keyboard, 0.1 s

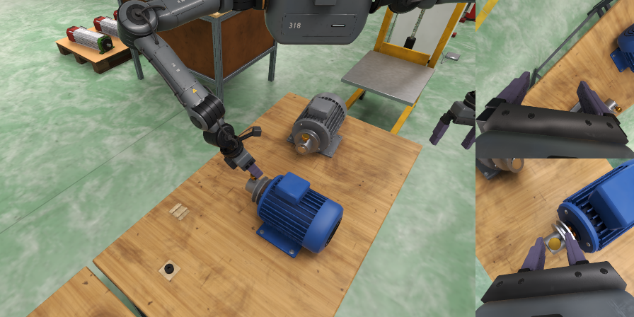R 54 750 680, 51 85 13, 46 -15 -88, 41. L 650 640 694, -14 98 -13, -99 -13 4, 94. Base. Camera 924, 0 72 70, 100 0 0

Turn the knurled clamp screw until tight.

R> k2 q1 j6
